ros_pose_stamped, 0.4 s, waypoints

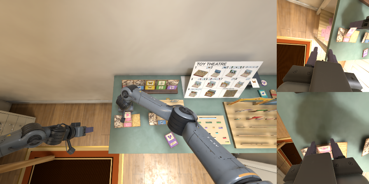R 402 79 38, -2 0 -100, 5 -100 0, 50. L 268 300 137, 17 -31 -94, -1 -95 31, 36. Base. Head 0 69. Camera 216 0 890, 36 0 -93, 0 -100 0
right_pose: {position: {x: 0.4018, y: 0.0793, z: 0.0384}, orientation: {x: 1.000, y: 0.027, z: -0.008, w: 0.000}}
right_gripper: {position: 0.0496}
left_pose: {position: {x: 0.2680, y: 0.3000, z: 0.1366}, orientation: {x: 0.984, y: 0.011, z: 0.085, w: 0.157}}
left_gripper: {position: 0.0356}
base: {forward: 0.0000, left: 0.0000, turn_left: 0.000}
head: {pan: -0.002, tilt: 1.200}

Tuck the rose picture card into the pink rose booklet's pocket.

right_pose: {position: {x: 0.4045, y: 0.0790, z: 0.0197}, orientation: {x: 1.000, y: 0.027, z: -0.007, w: 0.000}}
right_gripper: {position: 0.0466}
left_pose: {position: {x: 0.2677, y: 0.3001, z: 0.1366}, orientation: {x: 0.984, y: 0.011, z: 0.084, w: 0.157}}
base: {forward: 0.0000, left: -0.0002, turn_left: 0.000}
